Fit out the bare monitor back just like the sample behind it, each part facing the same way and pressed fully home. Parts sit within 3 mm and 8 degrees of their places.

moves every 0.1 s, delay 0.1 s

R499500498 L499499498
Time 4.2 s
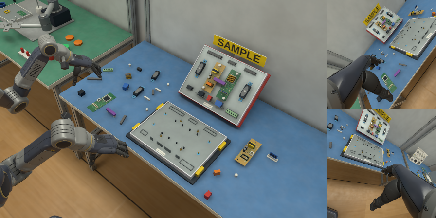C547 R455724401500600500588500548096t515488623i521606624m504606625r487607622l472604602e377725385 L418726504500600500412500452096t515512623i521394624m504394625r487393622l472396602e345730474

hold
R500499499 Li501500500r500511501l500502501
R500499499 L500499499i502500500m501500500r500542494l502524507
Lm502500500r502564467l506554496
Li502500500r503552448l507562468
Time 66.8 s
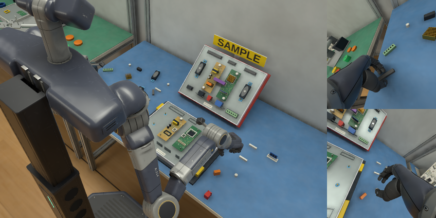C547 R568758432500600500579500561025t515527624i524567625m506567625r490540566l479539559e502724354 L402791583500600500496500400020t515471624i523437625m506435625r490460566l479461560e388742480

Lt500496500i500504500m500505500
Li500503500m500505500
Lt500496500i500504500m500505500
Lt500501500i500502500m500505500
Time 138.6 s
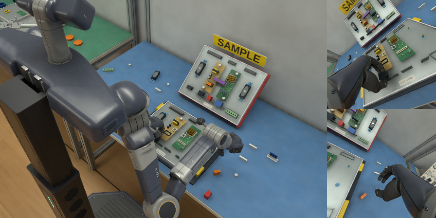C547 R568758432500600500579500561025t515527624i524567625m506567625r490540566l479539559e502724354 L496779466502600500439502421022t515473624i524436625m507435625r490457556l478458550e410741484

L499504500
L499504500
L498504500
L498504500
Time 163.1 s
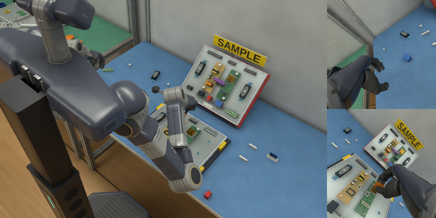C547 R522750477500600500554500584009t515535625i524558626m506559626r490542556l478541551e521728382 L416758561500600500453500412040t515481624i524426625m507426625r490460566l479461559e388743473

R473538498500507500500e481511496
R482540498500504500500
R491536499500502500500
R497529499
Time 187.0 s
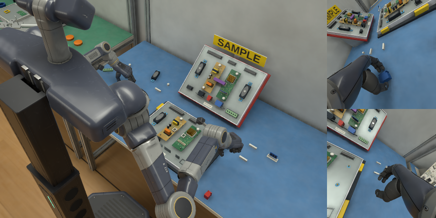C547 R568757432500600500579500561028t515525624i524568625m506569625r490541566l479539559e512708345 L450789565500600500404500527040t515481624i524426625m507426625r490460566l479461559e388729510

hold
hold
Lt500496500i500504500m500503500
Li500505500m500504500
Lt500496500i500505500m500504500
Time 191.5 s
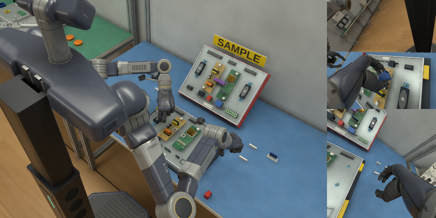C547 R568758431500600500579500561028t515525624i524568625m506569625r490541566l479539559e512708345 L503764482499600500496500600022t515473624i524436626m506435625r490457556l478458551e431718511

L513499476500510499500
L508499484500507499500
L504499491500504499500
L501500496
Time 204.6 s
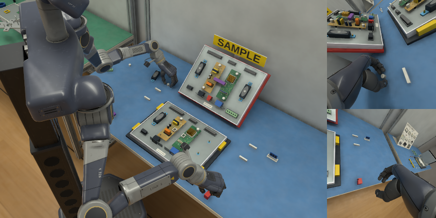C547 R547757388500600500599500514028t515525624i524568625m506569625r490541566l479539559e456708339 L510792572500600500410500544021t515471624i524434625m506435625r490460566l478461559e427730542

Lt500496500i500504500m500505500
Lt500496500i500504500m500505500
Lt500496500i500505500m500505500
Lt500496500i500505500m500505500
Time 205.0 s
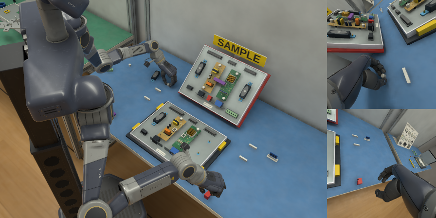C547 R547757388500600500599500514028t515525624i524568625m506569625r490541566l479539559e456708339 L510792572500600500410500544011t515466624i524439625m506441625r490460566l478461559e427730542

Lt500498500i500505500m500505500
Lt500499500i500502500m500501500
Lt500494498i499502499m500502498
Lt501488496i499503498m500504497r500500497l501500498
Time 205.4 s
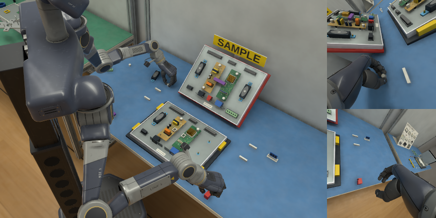C547 R547757388500600500599500514028t515525624i524568625m506569625r490541566l479539559e456708339 L510792572500600500410500544008t515466625i524443626m506443626r490460566l478461559e427730542

Lt501485495i499505498m500506497
Lt501487496i499506498r500500497l501500497
Lr500500497l501500497
Lm499507497r500500497
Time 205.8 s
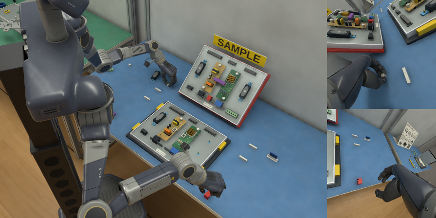C547 R547757388500600500599500514028t515525624i524568625m506569625r490541566l479539559e456708339 L510792572500600500410500544005t516463624i524442625m507443625r490460563l479461557e427730542

Lr500500497l500500498
Lr500500497l500500498
L499499500
L499493500r500499497l500499498
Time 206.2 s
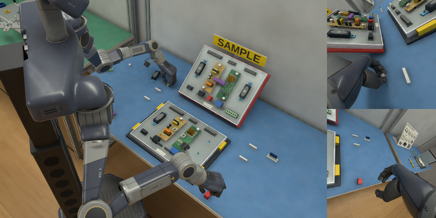C547 R547757388500600500599500514028t515525624i524568625m506569625r490541566l479539559e456708339 L510792572500600500410500544005t516463624i524442625m506443625r490460559l479461554e427730542

L499485500
L499472498e494498505
L500461493r499499499l500499499
L501459481500501500500
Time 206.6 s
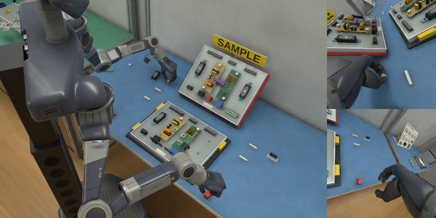C547 R547757388500600500599500514028t515525624i524568625m506569625r490541566l479539559e456708339 L510783572500600500410500544005t516463624i524443625m506443625r490459557l479460552e425730543

L502465467499502500500
L503477457499503500500r500498499l500499499
L504489450500503500500
L505496447500503500500
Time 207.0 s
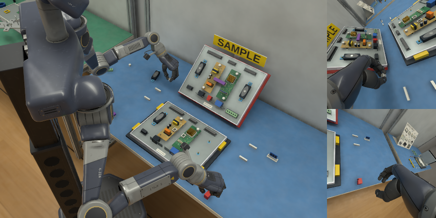C547 R547757388500600500599500514028t515525624i524568625m506569625r490541566l479539559e456708339 L512770556500600500412500547005t516463624i524443625m506443625r490458556l478458551e423733540

L504499446500503500500
L504500447500503500500e498508485
L504500447499503500500
L504500447499504500500
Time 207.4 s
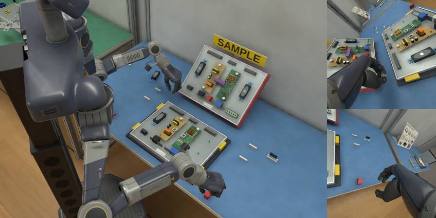C547 R547758388500600500599500514028t515525624i524568625m506569625r490541566l479539559e456708339 L515770532500600500414500551005t516463624i524443625m506443625r490457556l478458551e422737531

L504499447500504500500
L504499447500503500500
L504500447499503500500
L504500447499503499500t499489496
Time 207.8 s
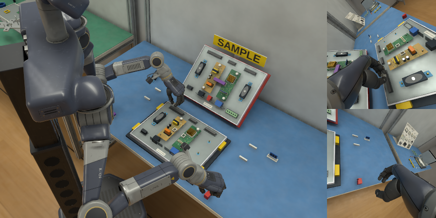C547 R547757388500600500599500514028t515525624i524568625m506569625r490541566l479539559e456708339 L517769508500600500417500555005t516463624i524443625m506443625r490457556l478458551e423739526

L504499447500503499500
L504499447500503500500e516496501
L504499448500503500500e520495502
L504500448500503499500e523495498
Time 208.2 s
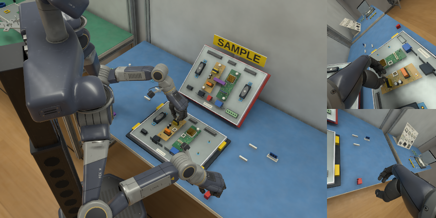C547 R547757388500600500599500514028t515525624i524568625m506569625r490541566l479539559e456708339 L520769485500600500420500559005t515463624i524443625m506443625r490457556l478458551e429739524

L504500448499503499500
L504502450499503499500
L503506455500503500500
L502512469
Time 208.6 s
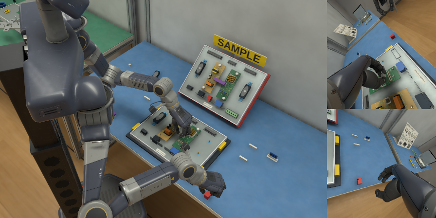C547 R547758388500600500599500514028t515525624i524568625m506569625r490541566l479539559e456708339 L523770462500600500422500563005t515463624i524443625m506443625r490457556l478458551e440736522

L501517483
L499516494499500499500
L498511499
hold
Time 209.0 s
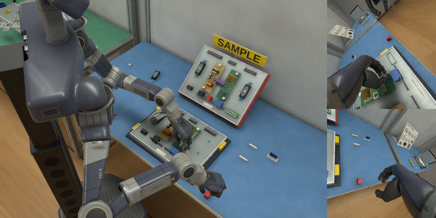C547 R547758388500600500599500514028t515525624i524568625m506569625r490541566l479539559e456708339 L524777455500600500423500564005t515463624i524443625m506443625r490457556l478458551e444736519

L499501501
hold
hold
L499499501
hold
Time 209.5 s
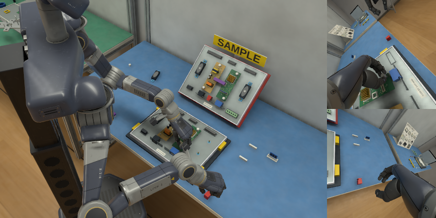C547 R547758388500600500599500514028t515525624i524568625m506569625r490541566l479539559e456708339 L524778455500600500423500564005t515463624i524443625m506443625r490457556l478458551e443736519

hold
L499499502
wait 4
L498500500
L498501500501500499500
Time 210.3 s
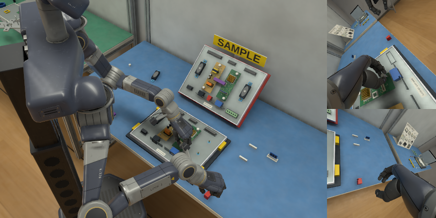C547 R547758388500600500599500514028t515525624i524568625m506569625r490541566l479539559e456708339 L524778455500600500423500564005t515463624i524443625m506443625r490457556l478458551e443736519

L498501499
L498501499
L498501500501500500500
L498502500
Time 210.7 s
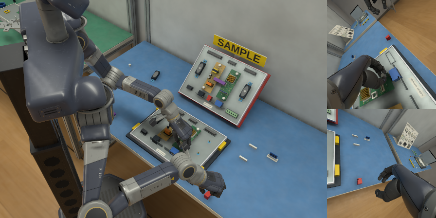C547 R547758388500600500599500514028t515525624i524568625m506569625r490541566l479539559e456708339 L523779455501600501423500564005t515463624i524443625m506443625r490457556l478458551e442736519

L499504501
L499505501
L499505501
L499504501
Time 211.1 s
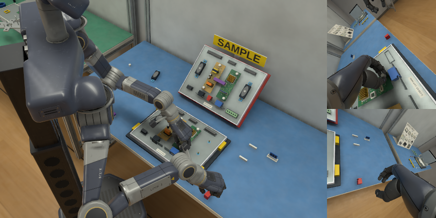C547 R547758388500600500599500514028t515525624i524568625m506569625r490541566l479539559e456708339 L523781455501600502423499564005t515463624i524443625m506443625r490457556l478458551e442736519

L498504500
L498504500
hold
hold
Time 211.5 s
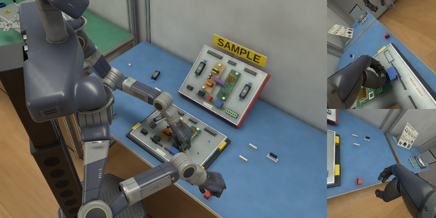C547 R547757388500600500599500514028t515525624i524568625m506569625r490541566l479539559e456708339 L523782454501600502423500564005t515463624i524443625m506444625r490457556l478458551e442736518

L499500501t501489497i499506498
L499499501t501491497i499505498m500504498
Lt500497499i500502499m500502499
Lt500501500i500499500m500499500
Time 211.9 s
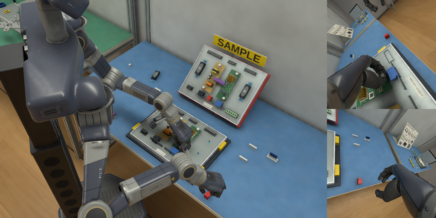C547 R547758388500600500599500514028t515525624i524568625m506569625r490541566l479539559e456708339 L523782454501600502423500564005t515463624i524443625m506443625r490457556l478458551e442736518

Lt500502500i500497500m500498500
Lt500503500i500496500m500497500
Lt500504500i500496500m500496500
Lt500505500i500495500m500494500r500502504l500502504
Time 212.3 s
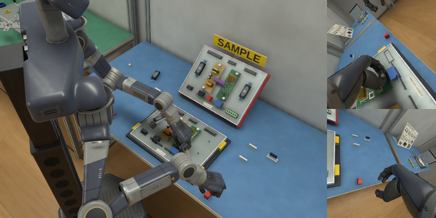C547 R547758388500600500599500514028t515525624i524568625m506569625r490541566l479539559e456708339 L523782455501600502423499564011t515466624i524440625m506441625r490457556l478458551e442736518

Lr500501503l500501503
Lr500502507l501502506
Lr500500504l501500503
Lr500500504l500500503
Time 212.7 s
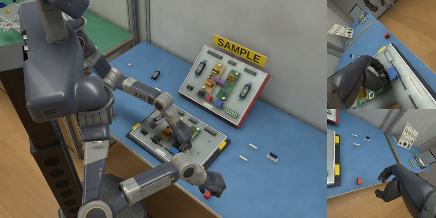C547 R547758388500600500599500514028t515525624i524568625m506569625r490541566l479539559e456708339 L523782455501600502423499564020t515470624i524436625m506435625r490459561l478460556e442736518

Lr500500502l500500502
Lr500500502
Lr500500502
Lr500500502l501500501
Lr500501501
L498496501r500501501
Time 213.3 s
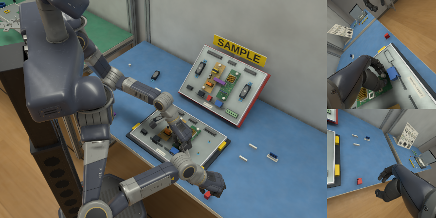C547 R547758388500600500599500514028t515525624i524568625m506569625r490541566l479539559e456708339 L523782455501600502423500564020t515470624i524436625m506435625r490459566l479460559e442736518

L498492501l500501501
L499490500
L500490500
L503493497499500500500
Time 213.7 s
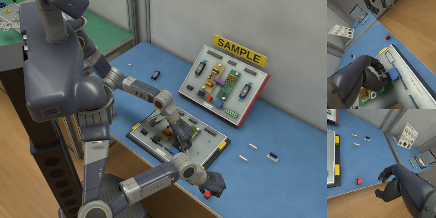C547 R547757388500600500599500514028t515525624i524568625m506569625r490541566l479539559e456708339 L523779455501600502423500564020t515470624i524436625m506435625r490460566l479461560e442736519

L506495494
L508497492499500501500
L507499493
L504500496499500500500
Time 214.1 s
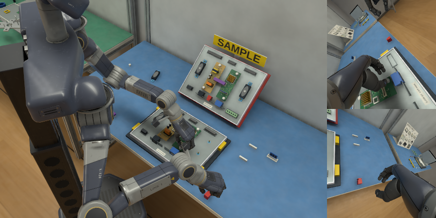C547 R547758388500600500599500514028t515525624i524568625m506569625r490541566l479539559e456708339 L527777452500600501423500564020t515470624i524436625m506435625r490460566l479461560e447734518

L500501499
hold
L499500501
hold
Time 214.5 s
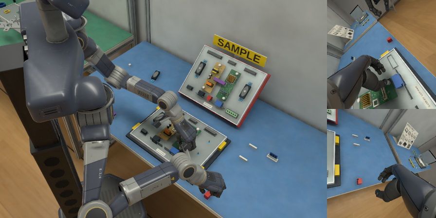C547 R547757388500600500599500514028t515525624i524568625m506569625r490541566l479539559e456708339 L527778451500600500423500564020t515470624i524436625m506435625r490460566l479461560e448734518

hold
L499503500
L499506500
L498507501
L498508501
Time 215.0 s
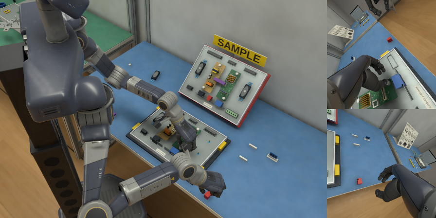C547 R547757388500600500599500514028t515525624i524568625m506569625r490541566l479539559e456708339 L528778451500600500423500564020t515470624i524436625m506435625r490460566l479461560e448734518

L498510501
L498511501
R500500500
Lt500501501
hold
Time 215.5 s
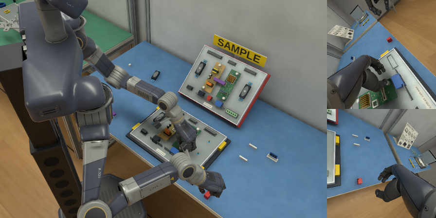C547 R547757388500600500599500514028t515525624i524568625m506569625r490541566l479539559e456708339 L528779451500600500423500564020t515471624i524436625m506435625r490460566l479461560e448734517

hold
L498505502e499500503
L498497503t500506501i500495500m500495500
L498484509t501514501i500490500m500490500
L498472519499499499500t500512500
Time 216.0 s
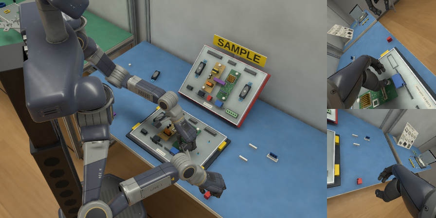C547 R547758387500600500599500514028t515525624i524568625m506569625r490541566l479539559e456708339 L528777452499600500423499564025t515473625i524433625m506433625r490460566l479461560e449733518

L498477535500498499500t500506499
L498488548500497500500t500500499
L498496553500497500500
L497499554500497500500
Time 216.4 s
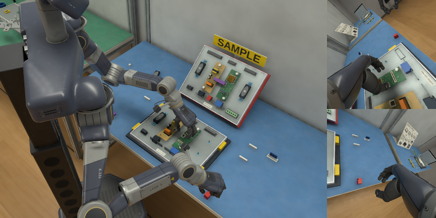C547 R547757387500600500599500514028t515525624i524568625m506569625r490541566l479539559e456708339 L527769468501600500421501561041t515481624i524426625m506425625r490460566l479461560e443735523

L496500553500497501500e480503511
L495500553500497501500e483502511
L494500554501497500500e483502508
L492499554501497500500e484501506
